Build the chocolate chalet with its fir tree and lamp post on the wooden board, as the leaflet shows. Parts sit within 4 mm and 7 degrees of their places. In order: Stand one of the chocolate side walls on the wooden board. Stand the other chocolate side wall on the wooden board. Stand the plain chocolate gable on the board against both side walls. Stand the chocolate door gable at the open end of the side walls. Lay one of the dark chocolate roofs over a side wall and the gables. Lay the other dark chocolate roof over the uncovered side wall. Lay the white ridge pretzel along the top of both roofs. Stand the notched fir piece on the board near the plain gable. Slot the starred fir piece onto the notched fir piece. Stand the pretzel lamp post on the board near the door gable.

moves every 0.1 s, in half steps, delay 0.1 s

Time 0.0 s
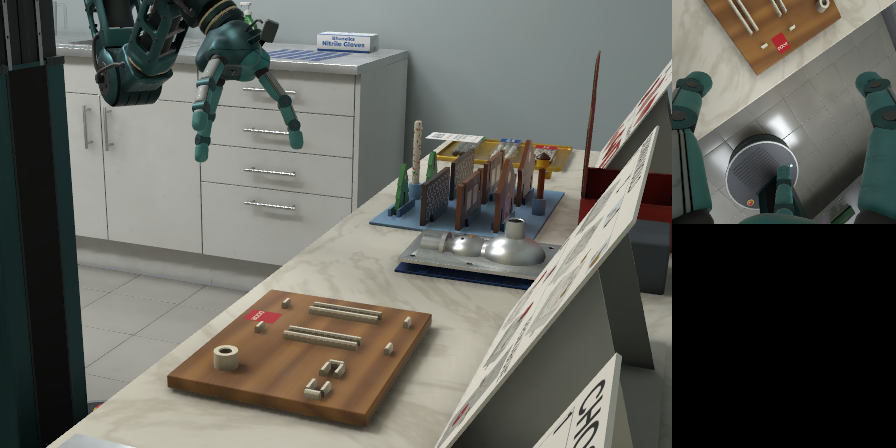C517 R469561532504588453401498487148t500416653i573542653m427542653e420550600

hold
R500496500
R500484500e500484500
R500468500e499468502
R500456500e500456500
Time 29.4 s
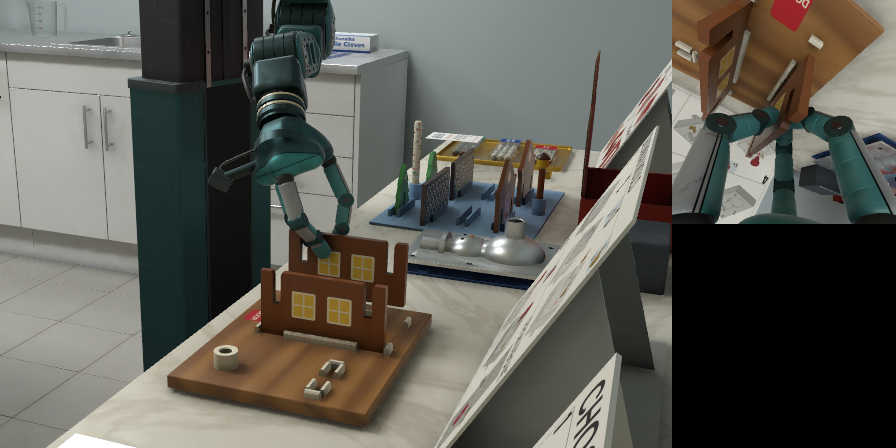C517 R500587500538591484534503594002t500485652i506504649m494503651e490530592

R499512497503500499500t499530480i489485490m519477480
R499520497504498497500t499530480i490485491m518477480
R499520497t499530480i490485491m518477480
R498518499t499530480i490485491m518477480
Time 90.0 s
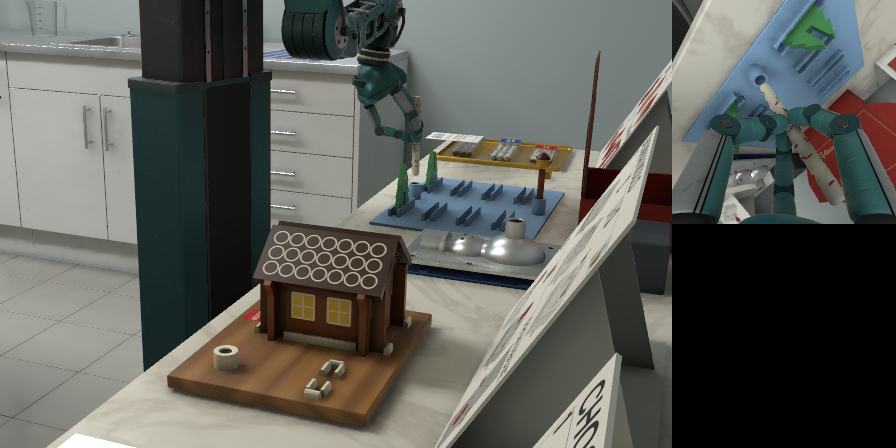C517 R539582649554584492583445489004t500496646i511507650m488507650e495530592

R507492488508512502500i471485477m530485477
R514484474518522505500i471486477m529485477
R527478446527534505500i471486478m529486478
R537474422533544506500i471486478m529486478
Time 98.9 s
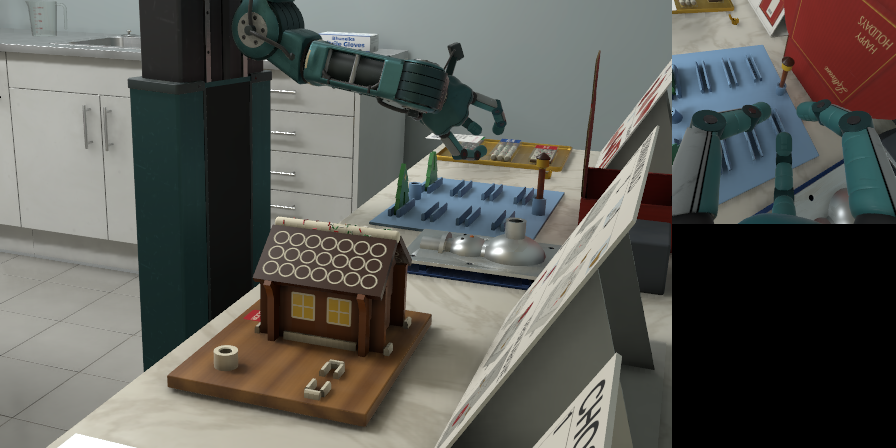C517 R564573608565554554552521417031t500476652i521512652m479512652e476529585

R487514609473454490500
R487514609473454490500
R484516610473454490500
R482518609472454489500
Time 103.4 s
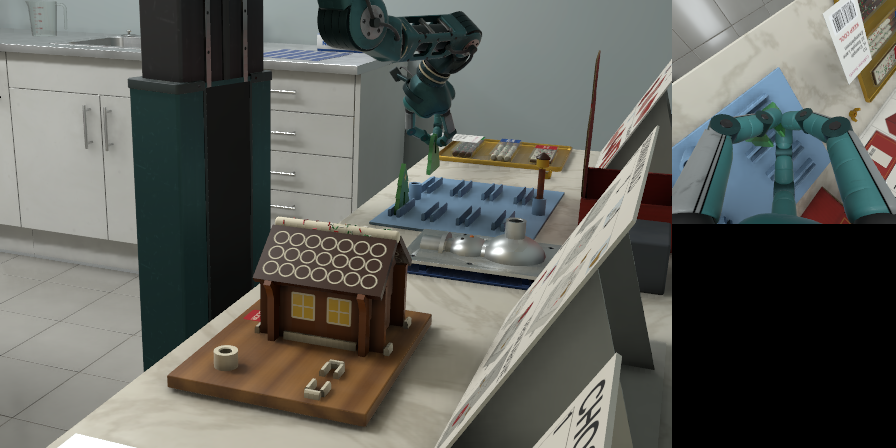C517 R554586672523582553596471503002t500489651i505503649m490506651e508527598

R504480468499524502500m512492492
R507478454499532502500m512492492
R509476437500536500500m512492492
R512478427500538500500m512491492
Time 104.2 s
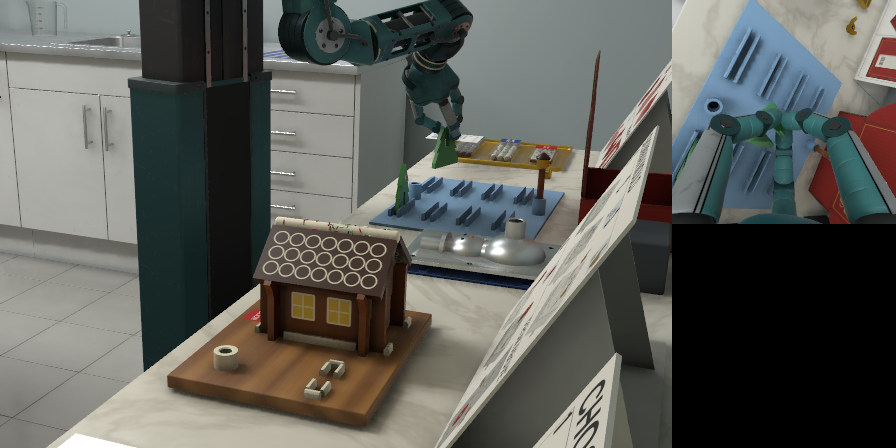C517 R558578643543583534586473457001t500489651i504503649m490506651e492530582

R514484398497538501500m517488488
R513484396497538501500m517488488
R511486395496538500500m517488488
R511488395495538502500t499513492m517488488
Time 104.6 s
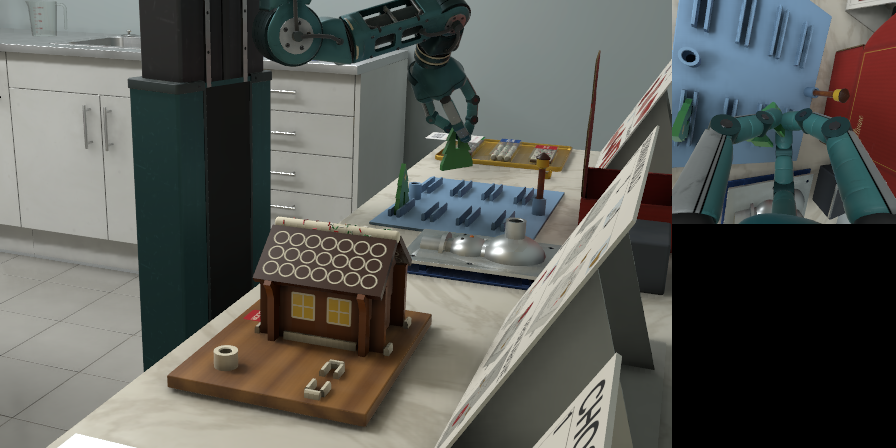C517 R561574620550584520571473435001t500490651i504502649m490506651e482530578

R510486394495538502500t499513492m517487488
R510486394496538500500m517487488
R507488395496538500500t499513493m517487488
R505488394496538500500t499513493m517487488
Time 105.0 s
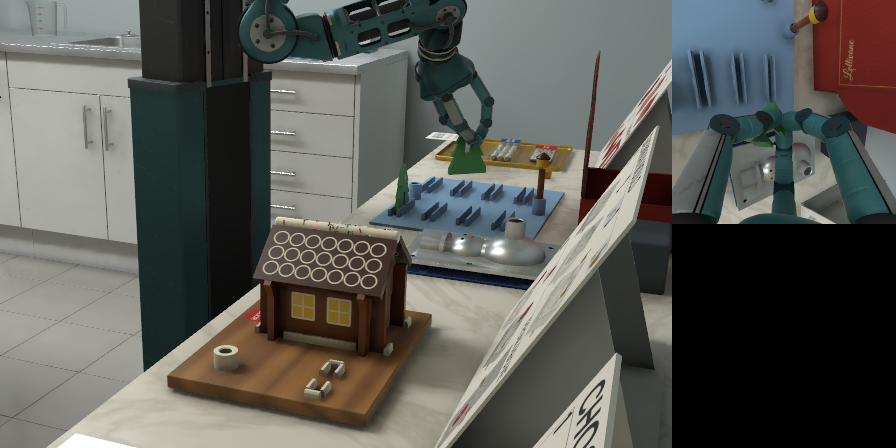C517 R562571597552585504551472419001t500489651i504502649m490506651e476529581

R503488393496538500500t499513493m517487488
R501488394496536500500t499514492m516487488
R497488392494536499500t499514492m516487488
R494488392494536499500t499514493m516487488
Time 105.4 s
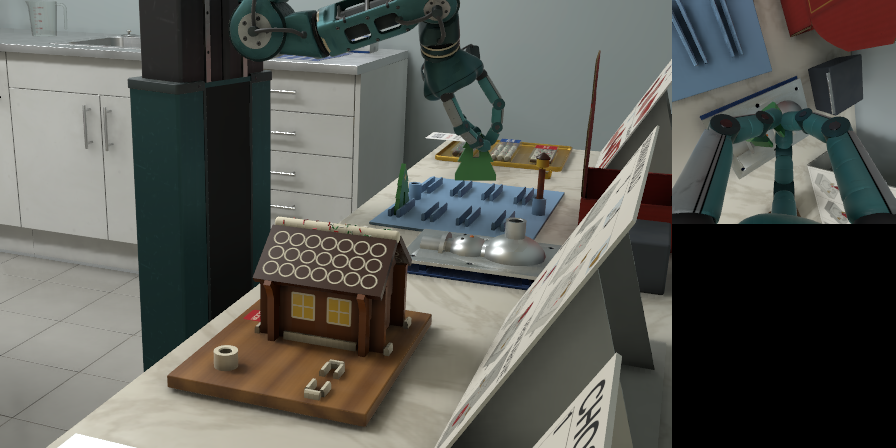C517 R561569574551585488528470409001t500489651i504502649m490506651e476529585

R492488393494536499500t499514493m516487488
R488488391494536499500t499514493m516487488
R485490392495536497500t499514492m516487488
R483490393496536498500t499514492m516486488
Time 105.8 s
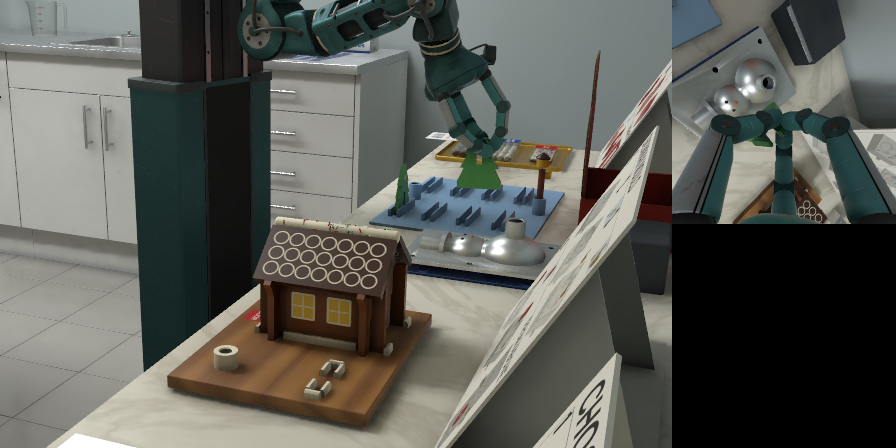C517 R558566551547584473503468405001t500490651i504502649m490506651e480530587

R480490394496534498500t499514492m516486488
R478490393495534497500t499514492m516486488
R477490392495534497500t499514492i490495494m516486488
R474490393496534498500t499514492i490495494m516486488
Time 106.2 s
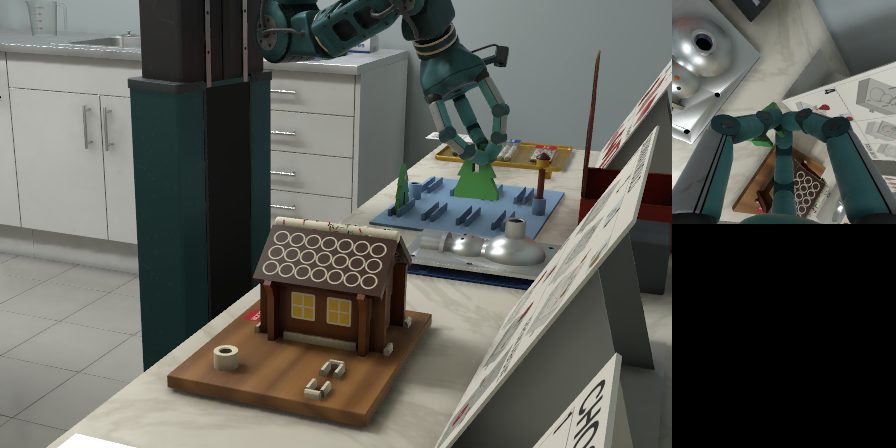C517 R552564528540582460479466408001t500490651i504502649m490506651e486530584

R473490394496532498500t499514492i490495494m516486488
R470492395496532498500t499514492i490495494m516486488
R467492396496532498500t499514492i490495494m516486488
R465492397498532499500t499514492i491495494m516486488
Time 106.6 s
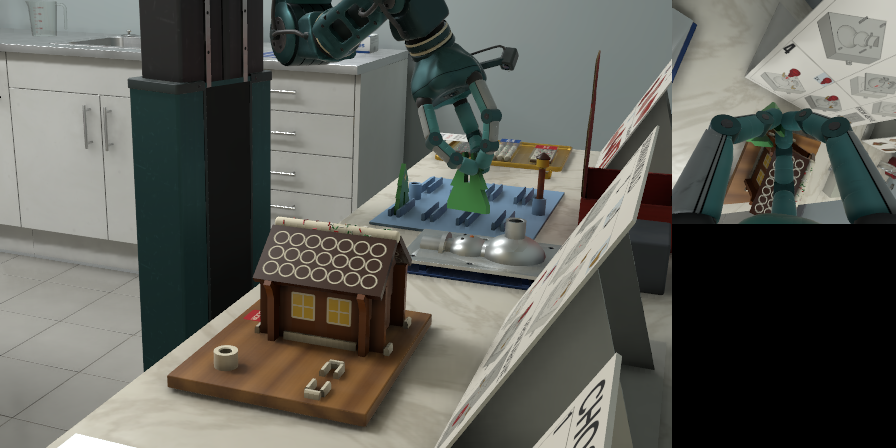C517 R545562505531581450457465417001t500490651i504502649m490506651e492530575

R464494399499532497500t499514492m516486488
R461494399499532497500t499514492m516486488
R458496400499532497500t499514492m516486488
R456498401499534497500t499514492m516486488
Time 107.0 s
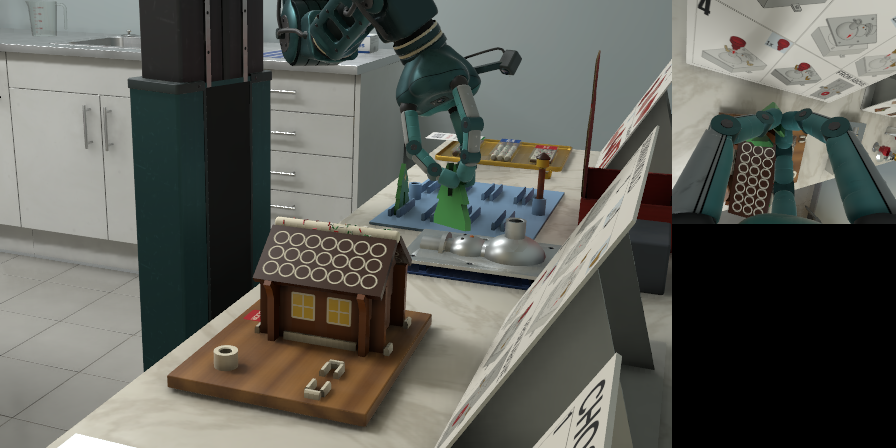C517 R536561483521580444438466429001t500490651i504502649m490506651e495529563

R451504405501534498500t499514492m516485487
R447508408501534498500t499514492m516485487
R443516412501534498500t499514491i491496494m516485487
R437524418503536499500t499514491m516485487
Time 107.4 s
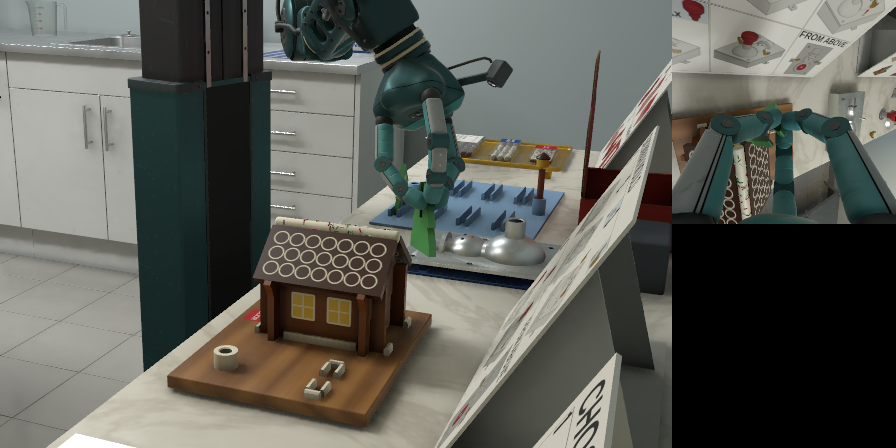C517 R524563463507581442422468446001t500490651i504502649m490506651e495525551

R432536429504536497500t499514492i491496494m516485487
R428548440505536498500t499514492m516485487
R431562456507538499500t499514492i491496495m516485487
R437570468507536499500t499514492i492496495m516485487
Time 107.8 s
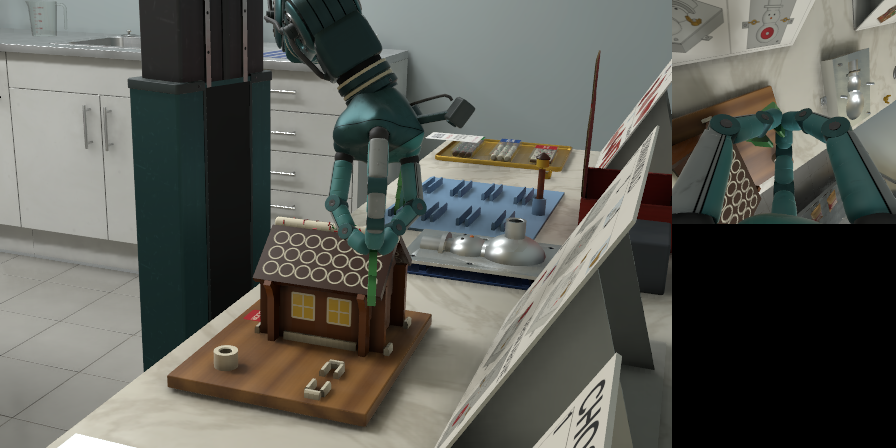C517 R509573450493583445410471468001t500490651i504502649m490506651e492521542

R450568482506532497500t499514492i492496495m516485487
R465558493506526497500t499514492m516485487
R481540501505518498500t499514492m516485487
R491526504503512499500t499514492m516485487
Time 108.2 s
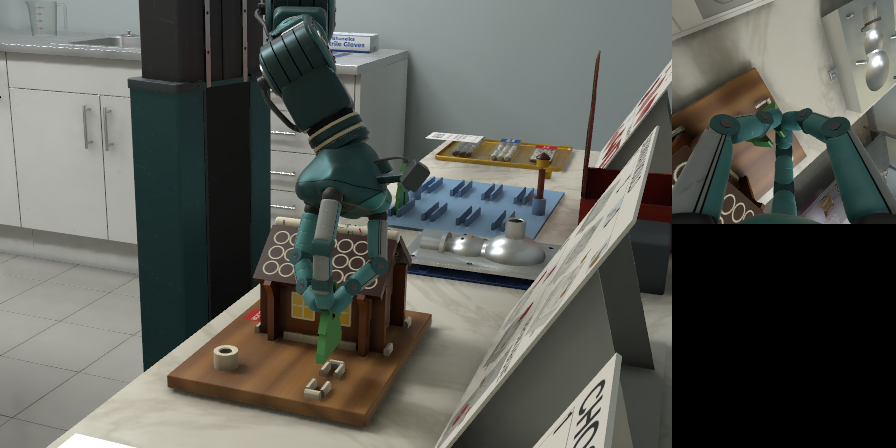C517 R500586448484586452404474485001t500490651i504502649m490506651e491519538

Rt499512493i495498497m514486489
Rt499510495i498500499m512488491
Rt499510495i498500499m512488491
Rt499510495m512488491
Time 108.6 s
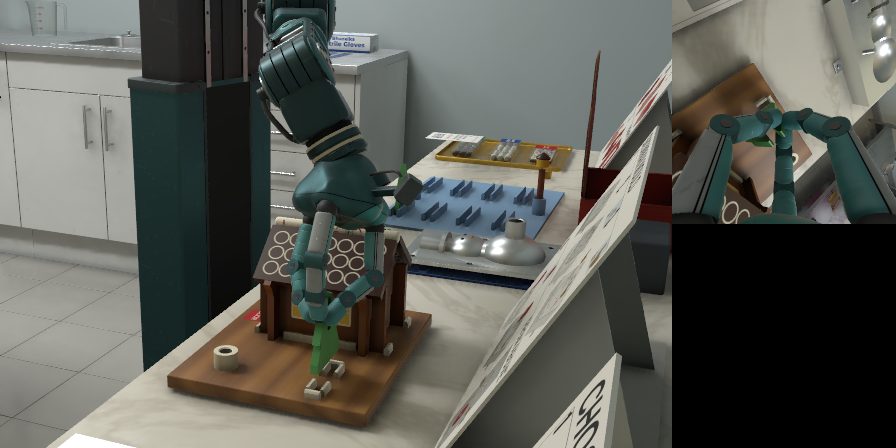C517 R500587448483586452404475488002t500489651i505503649m490506651e491519538

R500502500t499511494m512488491
R500512500t499511494m511488491
R501522498497498501500t499511494m512488491
R501522498t499511494m512488491
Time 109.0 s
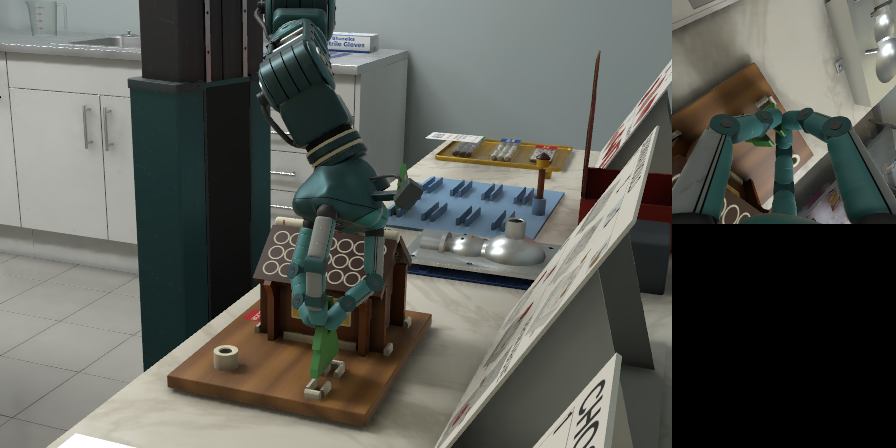C517 R500590448483586452404474487002t500489651i505503649m490506651e491519538

R500518500t499511494m512488491
R500516500t499511494m512488491
R500516500t499511494m512488491
Rt499511494m512488491
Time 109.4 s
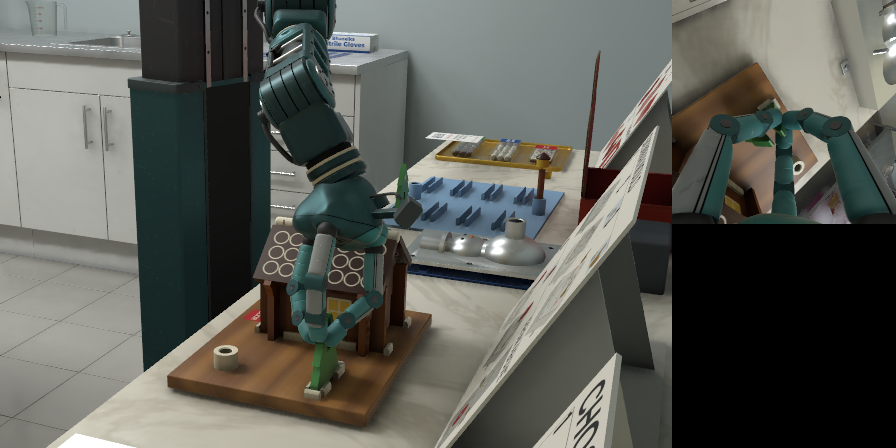C517 R500593448483586451404474487002t500489651i505503649m490506651e491518536

R499506502t499511494i496498498m512487490
Rt499513493i494497497m514486489
Rt499514492i492496495m516485488
Rt499511494i493497496m513489491
Rt500504498i498499499m504496497
Rt500499500i501501500m499500500
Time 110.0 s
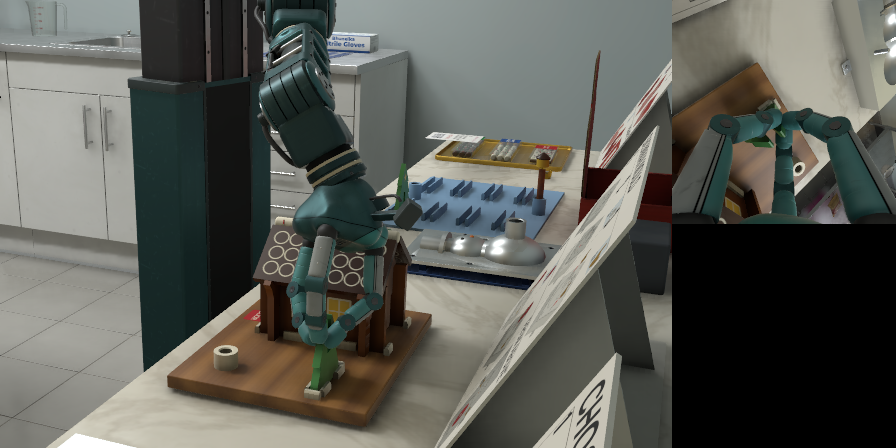C517 R500593448484586451404474487002t500489651i505503649m490506651e491518536

Rt500499500i502501500
Rt500498500i502501500m499501500
Rt500498500i502501500m498501500
Rt500496500i503502501m497502500
Rt500496500m497502500
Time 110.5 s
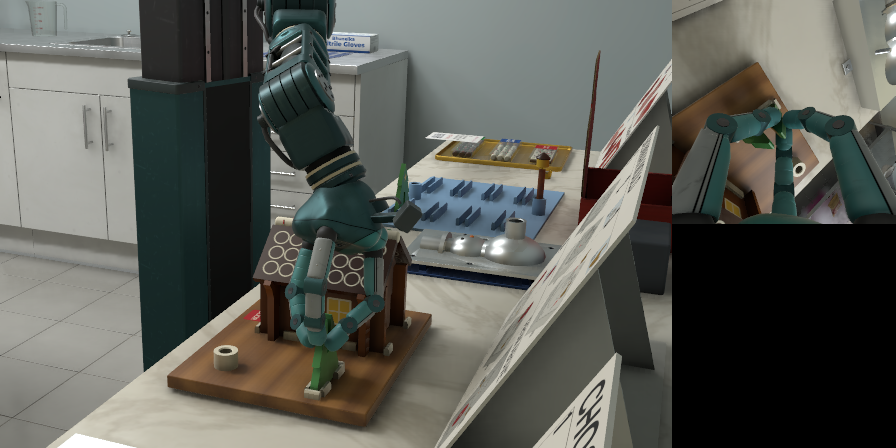C517 R500594448483586451404474487008t500486651i507504649m488507651e491518536

Ri505503501
Rt500498501i506503502m498501501
R502496501t500496501i507504502m497502501
R502480505t500496501i507504502m496502501
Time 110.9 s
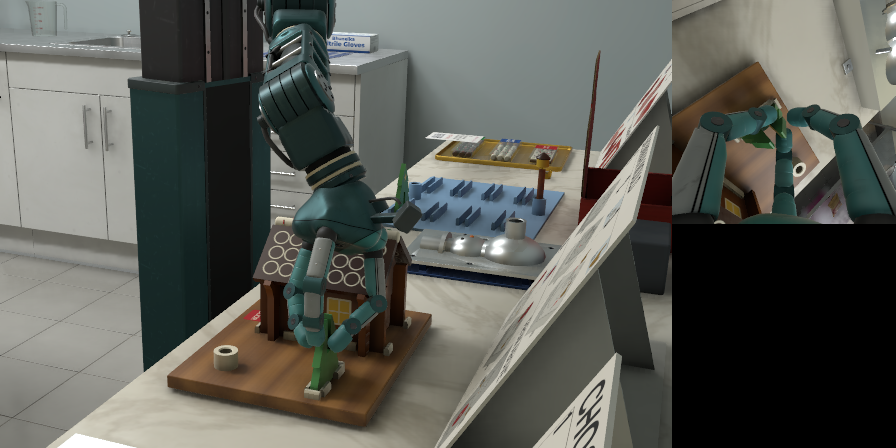C517 R500594448483586451404474487017t500482652i513508651m485509652e491518537

R503462511
R507450517502498501500t500498500
R511446526504496502500m499501500
R520442547508490502500
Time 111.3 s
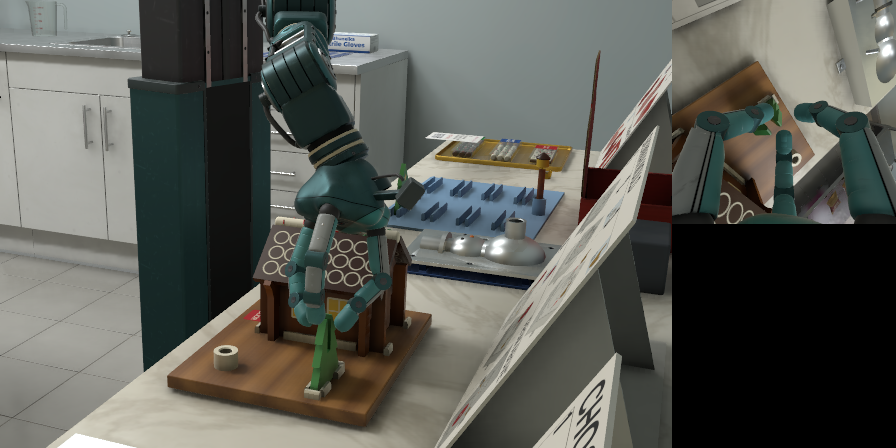C517 R501585451484586452405474486026t500478652i519511652m481511652e491522542

R526444569512486504500t500501500m501500500
R532448583513484505500
R537456591513484505500
R539464596513484505500
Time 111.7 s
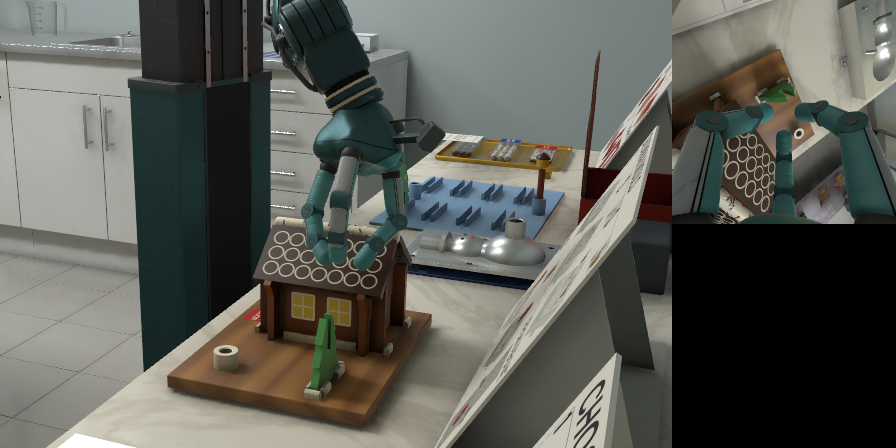C517 R507574466486589457407473474026t500479652i519511652m482511652e492526553

R538472598516486504500
R539480601516486504500
R539488601513486505500
R538494602513486505500
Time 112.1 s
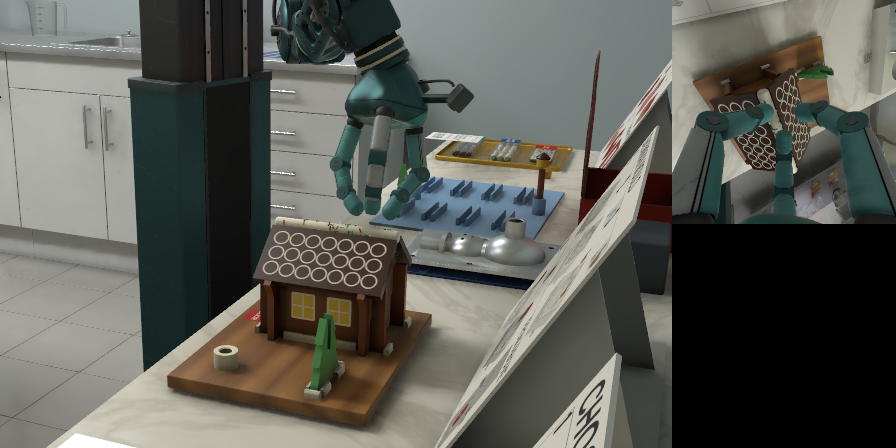C517 R516568487488593464412474461026t500479652i519511652m482510652e493529564

R537498604514486503500
R537500604512484502500
R537504604512484502500
R534506605514486503500
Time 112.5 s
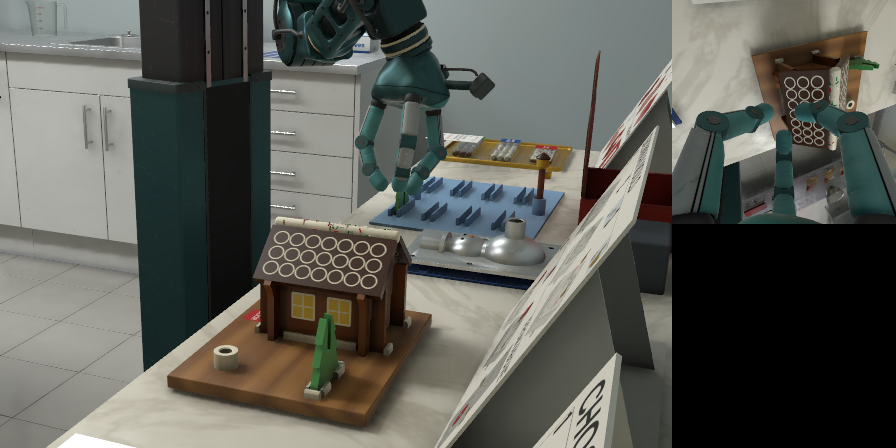C517 R524568509489595471417475450026t500479652i519511652m482510652e491530576

R534506605514486503500
R533506604512486502500
R533506604512486502500
R530506605512486502500
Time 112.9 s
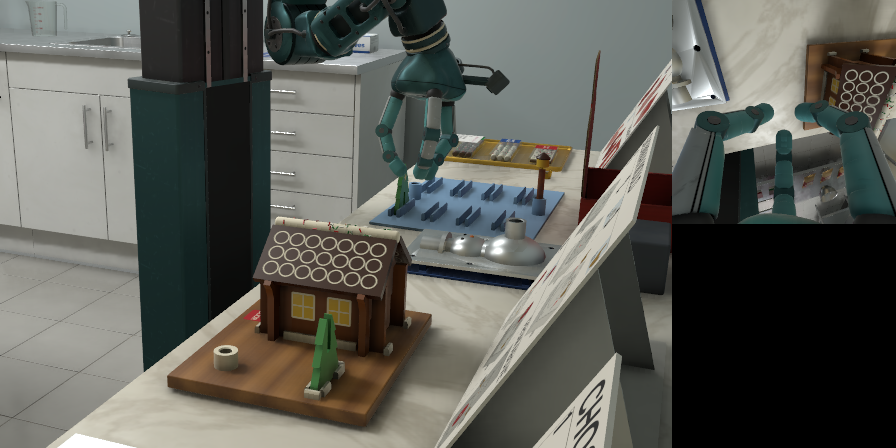C517 R531569532489597479424478439026t500479652i519511652m482510652e486530584

R530508605512484502500
R527508606513484500500
R527508606513486500500
R524508606513486500500
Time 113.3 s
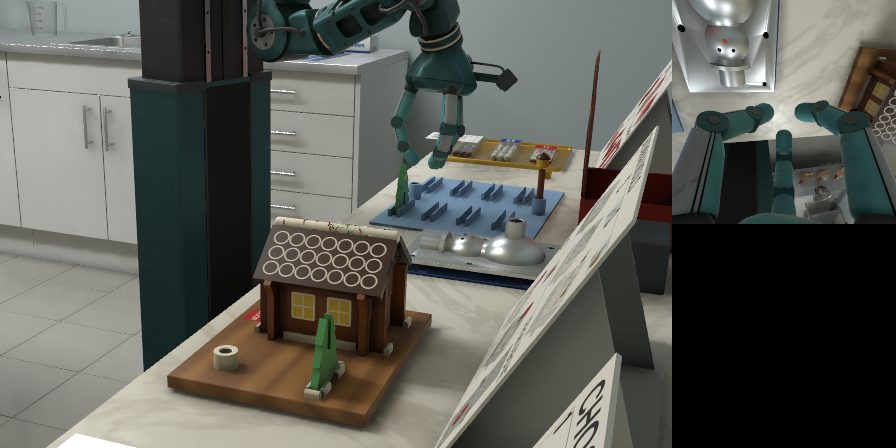C517 R538570555489598486432482429026t500479652i519511652m482510652e480530587

R522510607514486499500
R517510607515486497500
R515510608515484497500
R510510608515484497500
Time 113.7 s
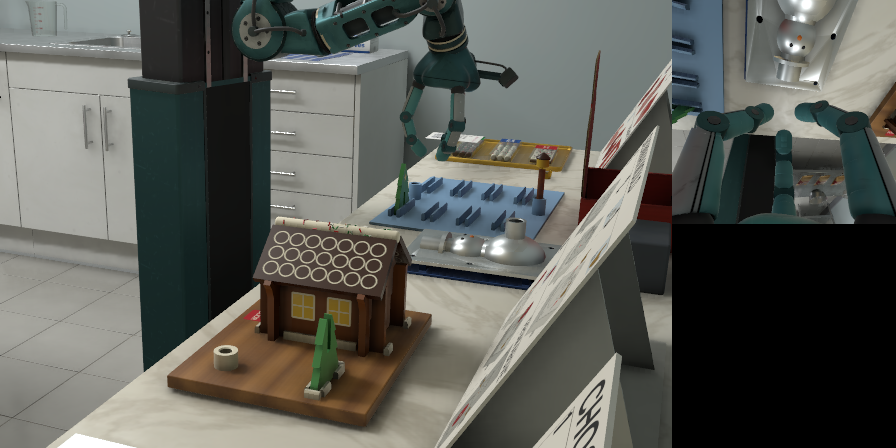C517 R542572578490599493440489421026t500479652i519511652m482510652e475529584

R505512609516486495500
R497516610517486493500
R489518608519486490500
R481520606521486486500
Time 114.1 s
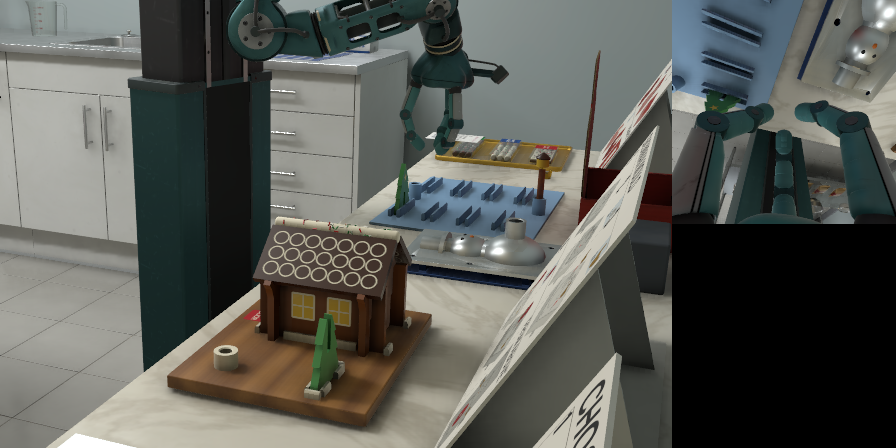C517 R543575601494600503449499414026t500479652i519511652m482510652e472529578

R473522601522486485500
R469524588523488483500
R469526570521490482500
R476522544517492484500
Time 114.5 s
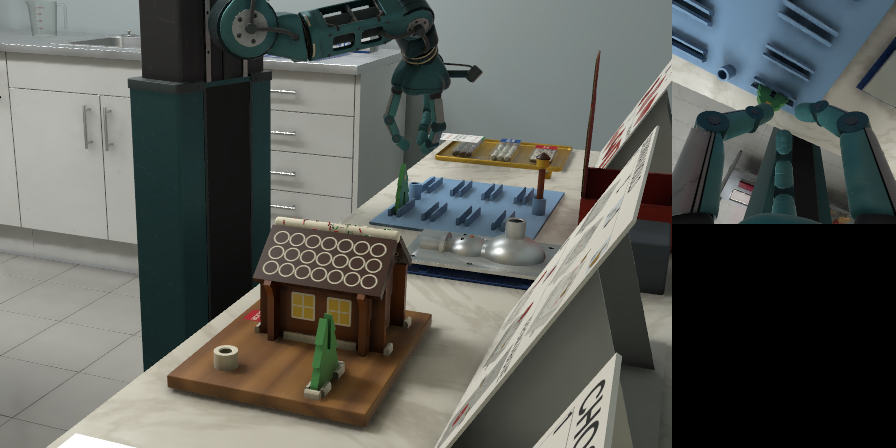C517 R537579622504599516458517411026t500479652i519511652m482510652e466527570

R485516524513496489500
R494510511508500493500
hold
hold
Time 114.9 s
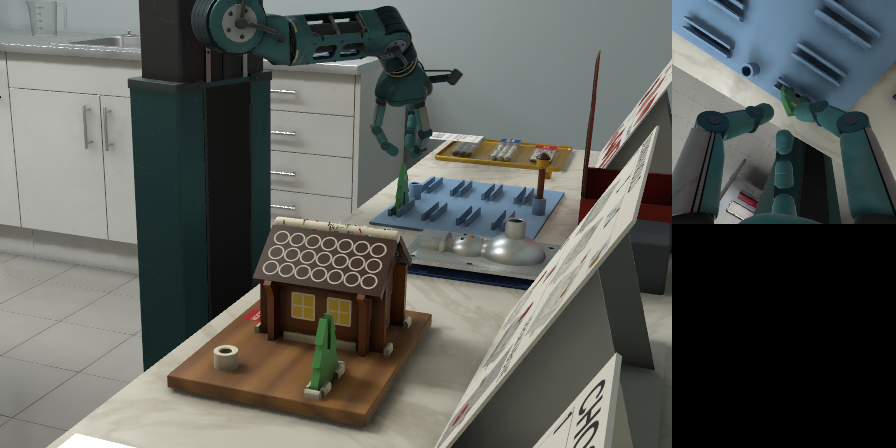C517 R535582627511597524462526411026t500479652i519511652m482510652e463525567

hold
R501516503
R500532504500498500500
R500536504
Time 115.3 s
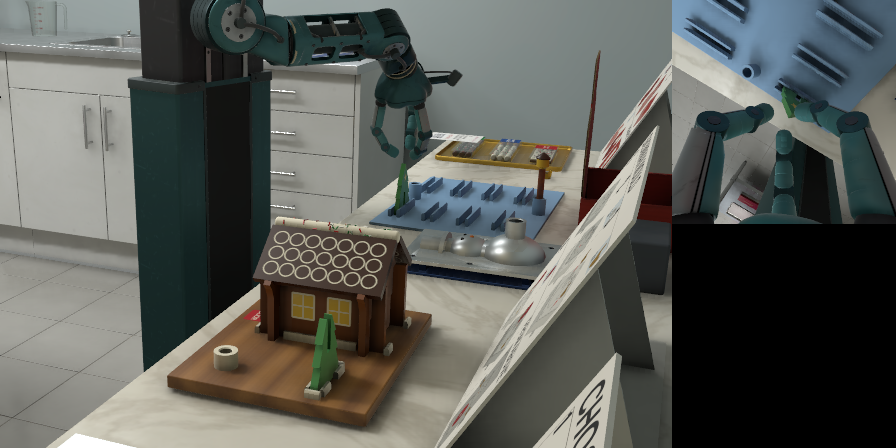C517 R535585627511597524462526411026t500479652i519511652m482510652e464526567

R500530504
R501516503
hold
R500500500
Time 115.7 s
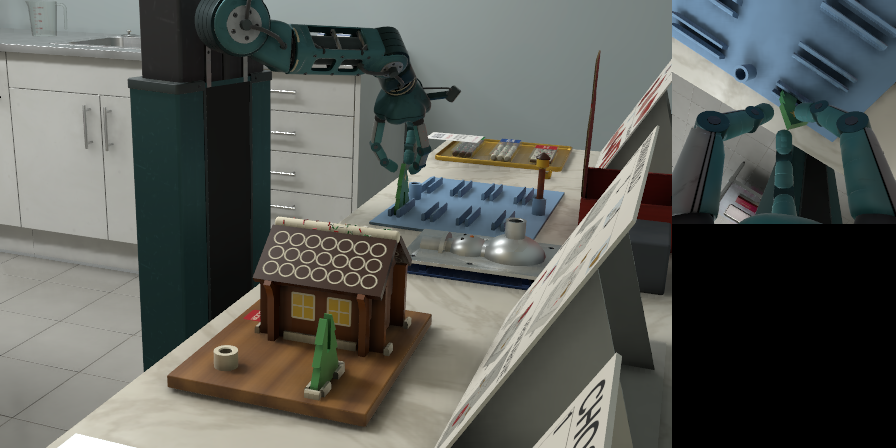C517 R535590628510597524463526411026t500479652i519511652m482510652e465526568

Rt500502500i498499500m502499500
Rt500508500i493496500m507496500
Rt500503499i497498499m503498499
Rt500512494i484491491m516491491
Rt500503500i497498500m503498500
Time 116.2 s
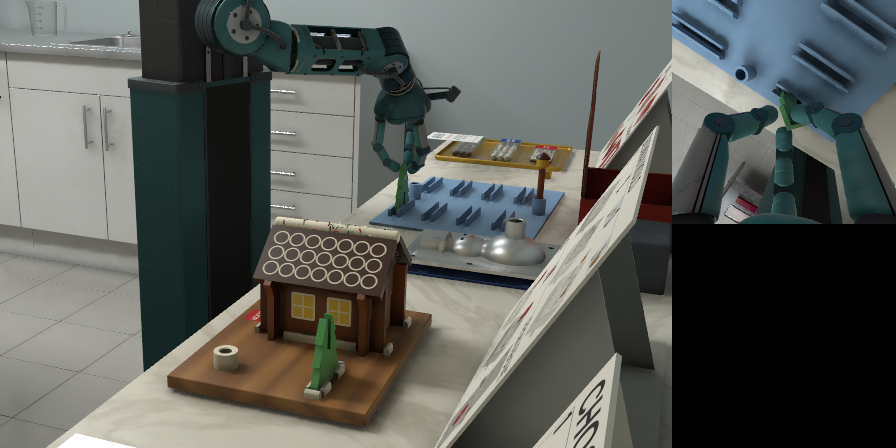C517 R535590628510597524463526411014t500484651i514508651m487508651e465526568

Rt500500502i504502502m496502502
Rt500498503
Rt500503498i494497497m506497497
Rt500515491i478487487m522487487
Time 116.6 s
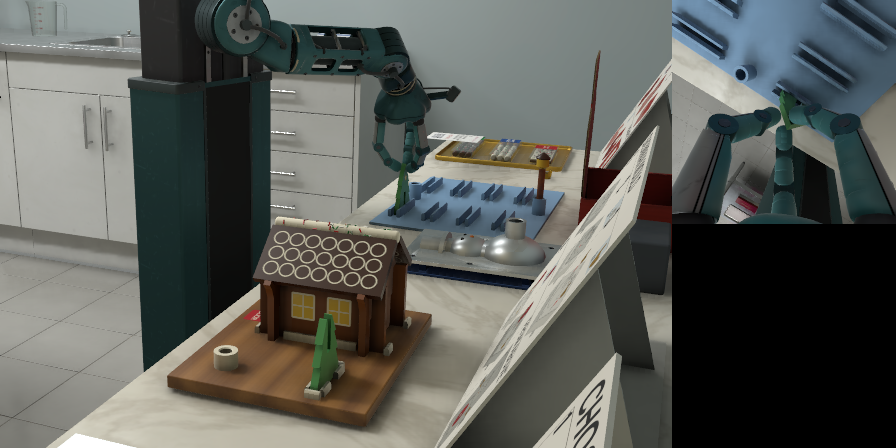C517 R535590628510597524463526411013t500487652i514508652m487508652e465526568

Rt500500501i500500501m500500501
Rt500502500i493496496m507496496
Rt500496502i498499499m502499499
Rt500508495i486492491m514492491
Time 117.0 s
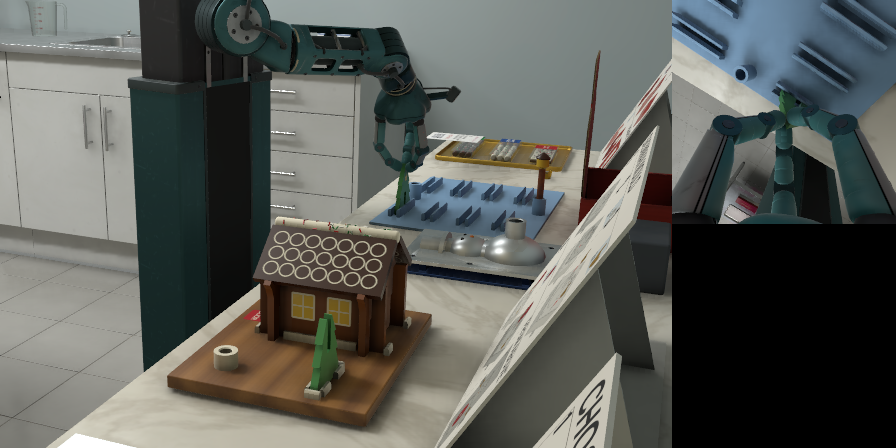C517 R535590628510597524463526411004t500493650i511506651m490506651e465526568

Rt500517489i475486481m525486480
Rt500519487i471483476m529483475
Rt500513491i473484477m527484477
R500496500t500511493i473485478
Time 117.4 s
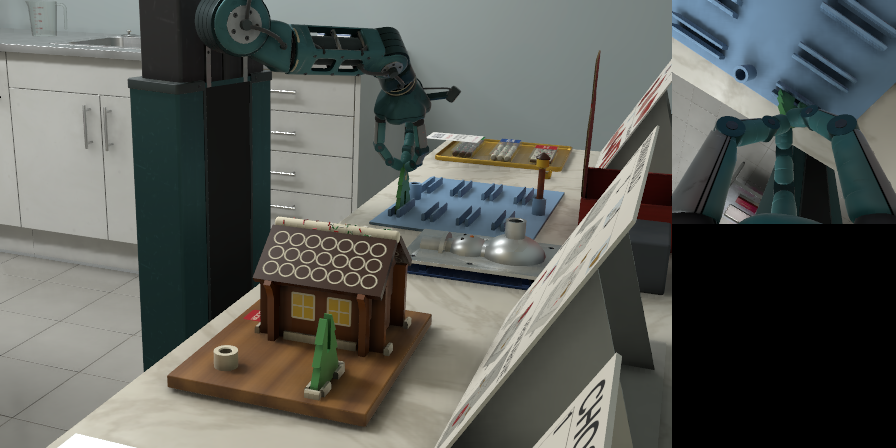C517 R535590628510597524463526411000t500499646i509505650m491505650e465526568

R500480500m527485478
R500464500
R500458500i473485478m527485478
R498466499
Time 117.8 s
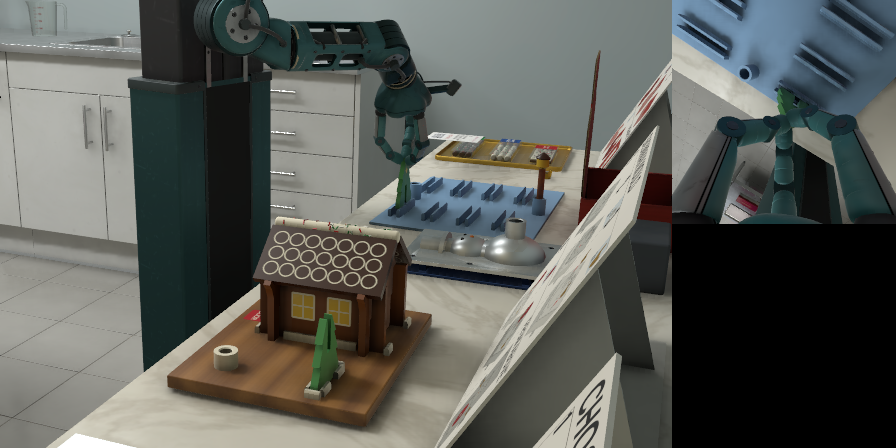C517 R535585628511596524463526411000t500499646i509505650m491505650e464526567

R500480500t500510493i474486479m526486479
hold
hold
R500500500t500509494i474486480m526486480
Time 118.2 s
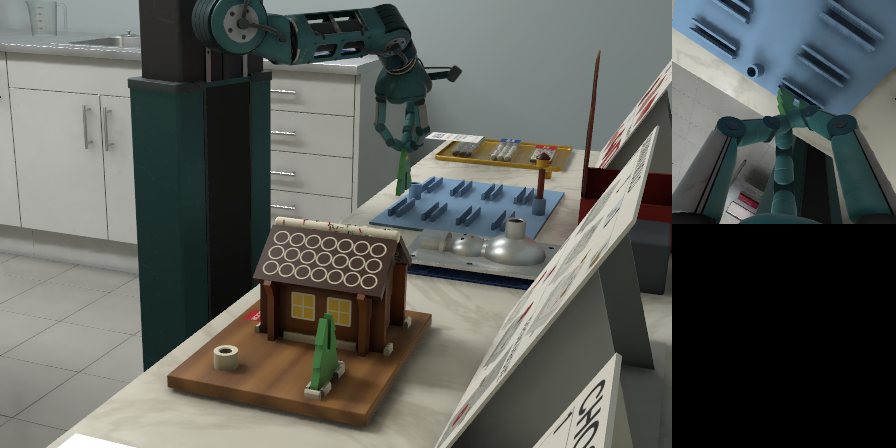C517 R535581628510597524463526411000t500499646i509505650m491505650e464526567

R501498498i474487480m526487480
R510486490497506505500i474487480m526487480
R522472476494512511500i474487480m526487480
R536460454492518514500i474487480m526487480
R546454432489522517500i474487480m526487480
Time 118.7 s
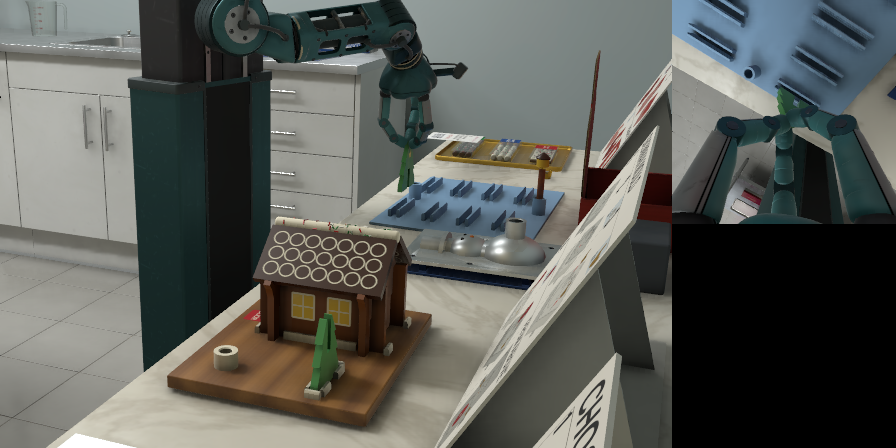C517 R538577624507597521457522413000t500499646i509505650m491505650e466527572

R546454416490524515500i474487480m526487480
R540458405491524513500i474487480m526487480
R527462399493524510500i474487480m526487480
R519468394493524505500i474487479m526487479
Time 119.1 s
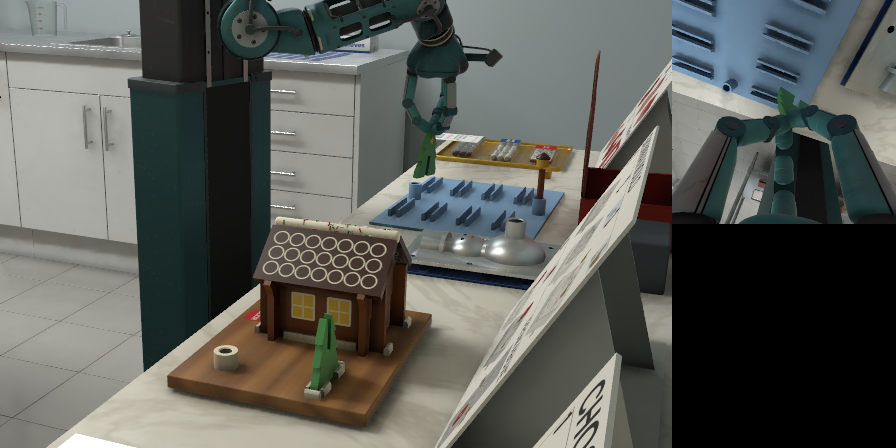C517 R546568605500599515440512421000t500499646i509505650m491505650e472529581

R511474392494524503500i474488479m526488479
R504476391495524502500i474488479m526488479
R497480392494526499500i473488479m527488479
R494482390494526499500i473487479m527487479
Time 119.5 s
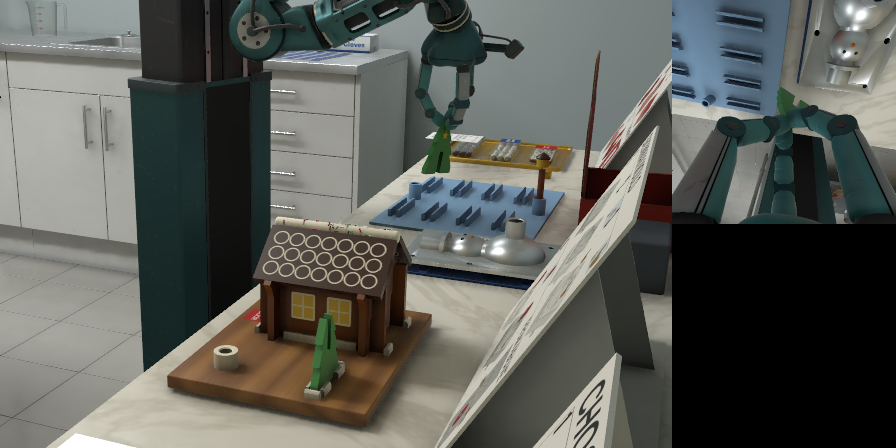C517 R547562582501599512427509433000t500499646i509505650m491505650e477529586

R489484390494524499500i472487478m527487478
R486486390495524497500i472487478m528487478
R485486389495526497500i472488479m528488479
R482486390495526497500i472488479m528488479
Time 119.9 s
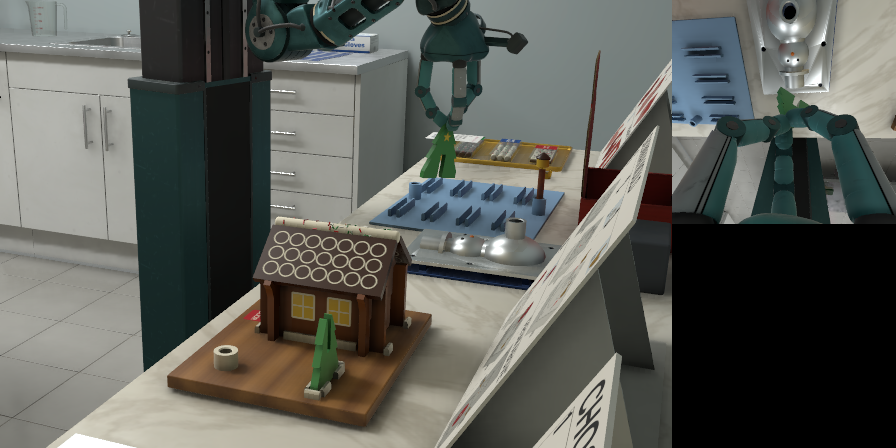C517 R545559559505599509415509447000t500499646i509505650m491505650e485530585

R479488391495524497500i472488479m528488479
R477488392495524497500i472488479m528488479
R474488393496524495500i472488479m528488479
R472488392496522495500i472488478m528488478
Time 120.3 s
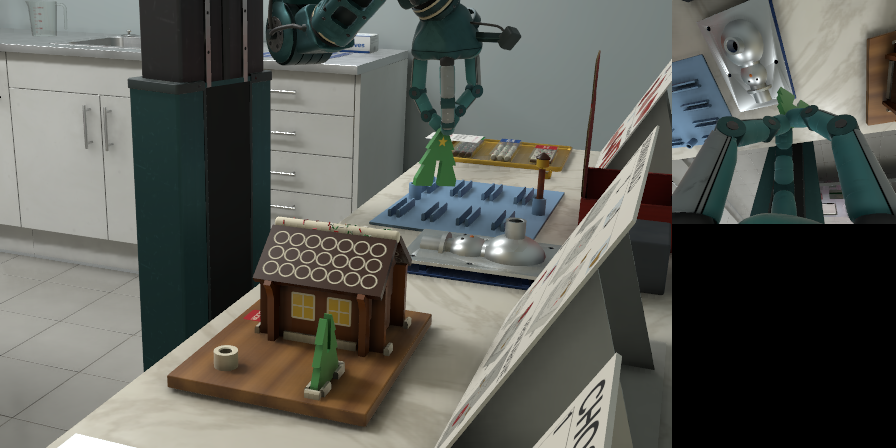C517 R540556536509599505407510464000t500499646i509505650m491505650e491530577

R469486393496522495500i472488478m528488478
R468486394496522495500i472488478m528488478
R466486395496522495500i472488478m528488478
R463488396496522498500i472488478m528488478
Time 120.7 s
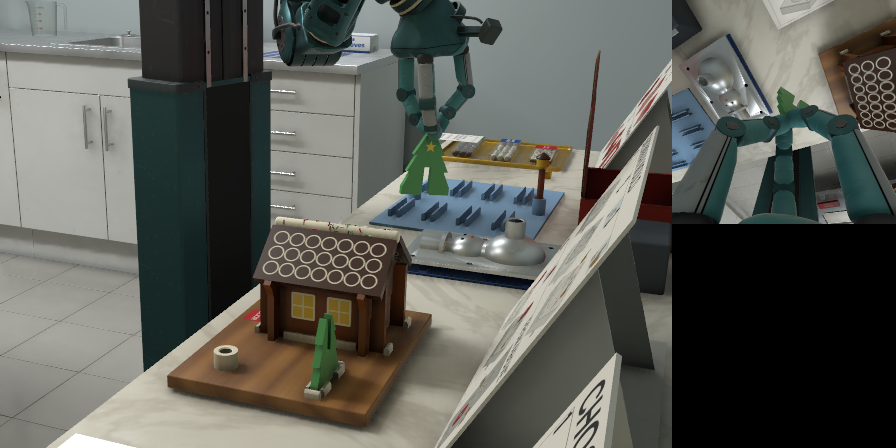C517 R533553513514599502403514479000t500499646i509505650m491505650e493529563

R459490398496522498500t500508494i472488478m528488478
R457490399497522496500i472488478m528488478
R455494398497522496500i472488478m528488478
R452502399497522496500t500509494i471488476m529488476
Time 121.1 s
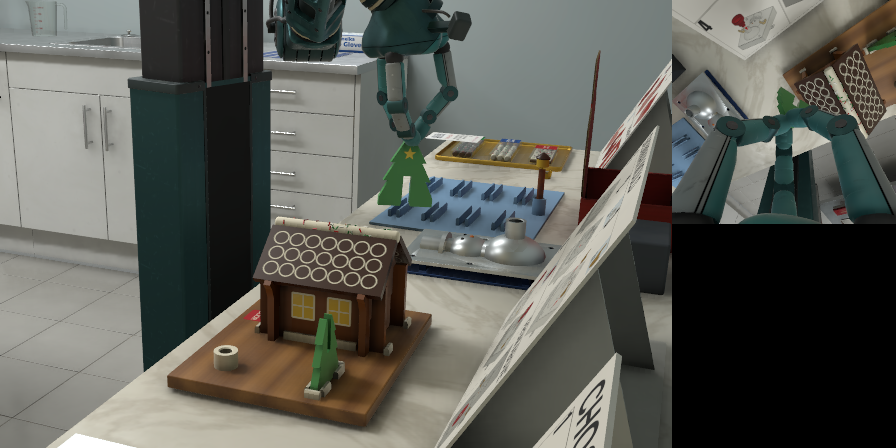C517 R523551491516599498401516495000t500499646i509505650m491505650e491525549

R451512401497522496500t500510493i470487475m530487475
R452520404499524497500i469487474m531487474
R452528408499524497500i469487474m531487474
R452536413499524497500i469487474m531487474
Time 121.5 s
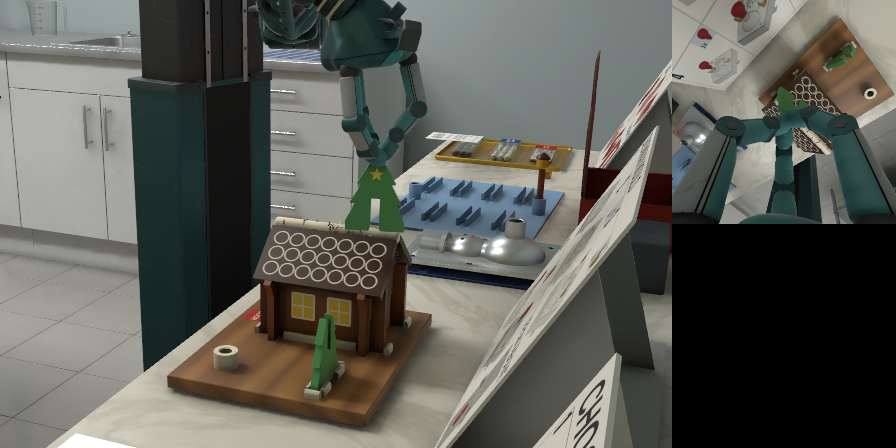C517 R513554470519598495402519511000t500499646i509505649m491505650e487519537

R454542421499526497500i468487473m532486473
R462544432499524497500i468487473m532486473
R473538454499520497500i468487473m532486473
R483528473498514499500i468487473m532486473
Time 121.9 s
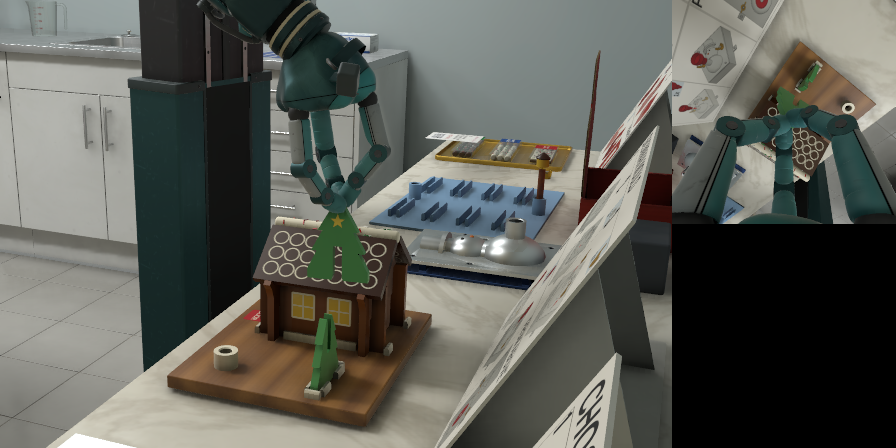C517 R503563454520598493406521528000t500499646i509505649m491505650e483513529

R495516488498508499500t500510494i468487473m532486473
Ri468487473m532486473
Ri468487473m532487473
Ri468487474m532487474
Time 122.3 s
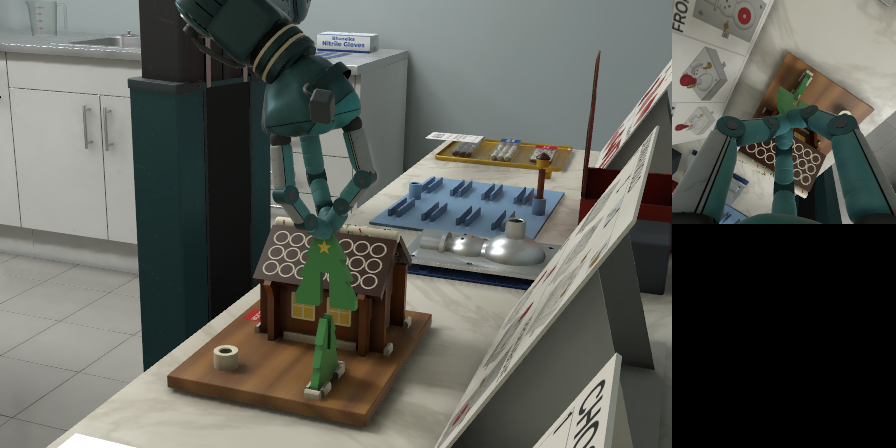C517 R502566452521597491408522533000t500499646i509505650m491505650e482512528

Rt500509494i469488475m531487474
Rt500508495i470488476m531488475
R500506500i470488476m531488475
R500516500501498498500i469488475m530488475
